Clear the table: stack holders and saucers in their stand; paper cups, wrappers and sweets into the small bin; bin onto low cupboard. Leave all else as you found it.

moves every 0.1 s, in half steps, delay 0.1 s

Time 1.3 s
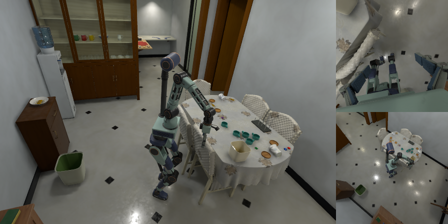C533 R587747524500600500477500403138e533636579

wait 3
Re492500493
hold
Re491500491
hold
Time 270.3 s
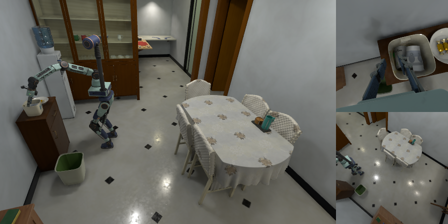C533 R149762654458590491467494594049e216683739

R585466578497470497540e525404616
R590470580497468497533
R588470580497468495539
R578474574497472495500
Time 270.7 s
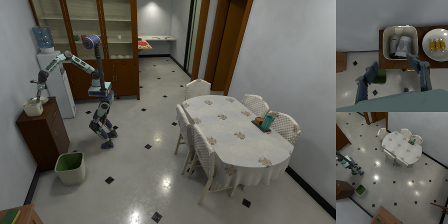C533 R166754671461590479447497585105e221661763

R563480559498476496518
R545486541500482496500
R529490524500490496503
R514496511501494497500e500498520
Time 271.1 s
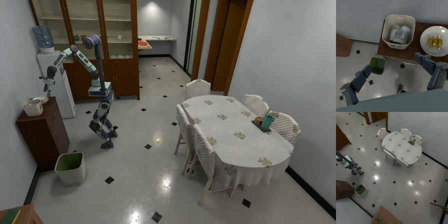C533 R180749685467590471432499574137e231651780

R507500506
hold
hold
hold
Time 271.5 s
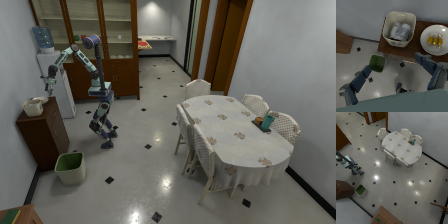C533 R182748686469590470431500572138e232650782

hold
hold
hold
hold
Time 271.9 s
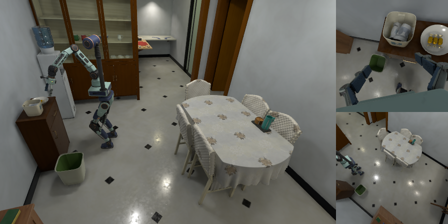C533 R182748686469590471431500572138e231650782

hold
hold
hold
hold
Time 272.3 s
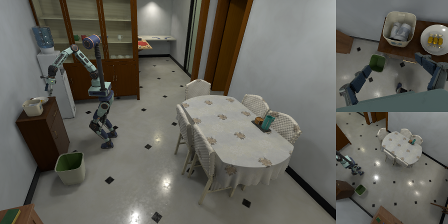C533 R182748686469590471431500572138e231650782

done
